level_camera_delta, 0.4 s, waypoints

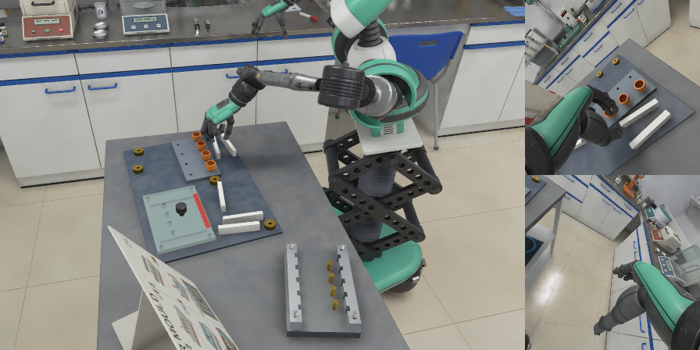R 47 638 1677, 0 100 0, -100 0 2, 96, tips 15 -12 123, 21 106 124, 4 106 125, -13 107 122, -28 104 102. L -113 762 1167, 0 100 0, 97 0 22, 27, tips 15 -26 124, 24 -67 125, 7 -68 126, -10 -40 66, -21 -39 60. Base. Camera 844, 2 61 79, 100 -3 0

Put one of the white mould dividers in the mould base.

R500500500500500500500 L478518557501497500501t500501500i500501500m500500500r500500500l500500500 B500500500
